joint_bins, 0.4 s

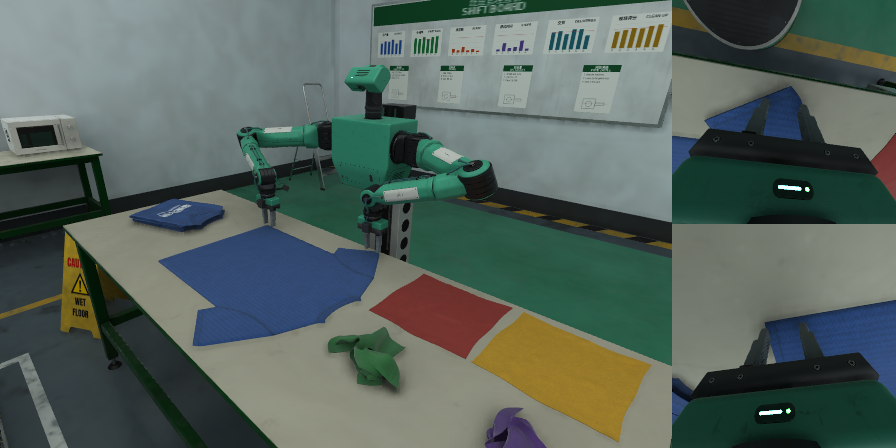R joints 85 57 -107 125 76 -75 70, 445 -251 829, -1 0 -100, 1 100 0, 43. L joints 90 61 -117 141 71 -74 82, 331 245 832, -6 0 -100, 0 100 0, 43. Torso joints 606. Base. Camera 1382 1064 1459, -67 -64 -37, -70 72 0

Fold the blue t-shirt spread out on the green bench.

124 125 127 126 124 130 131 100 123 125 127 125 123 131 129 100 128 128 128 128
